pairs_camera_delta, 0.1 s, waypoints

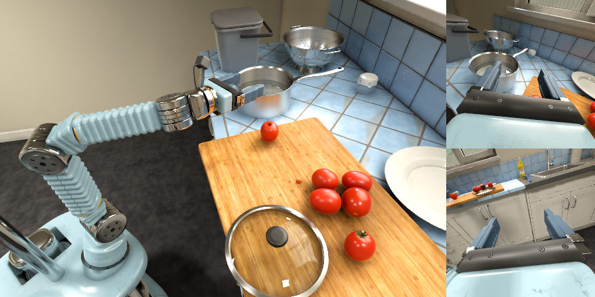R -493 429 303, 100 1 -1, -1 72 -70, 94. L 63 -169 685, 77 -40 50, 64 50 -58, 78. Camera 1430, -6 -73 -68

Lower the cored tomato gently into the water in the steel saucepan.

R: position x=+0 y=+0 z=-1 | L: position x=+13 y=+46 z=-23 rotation rx=-10.3 ry=-5.9 rz=+9.9
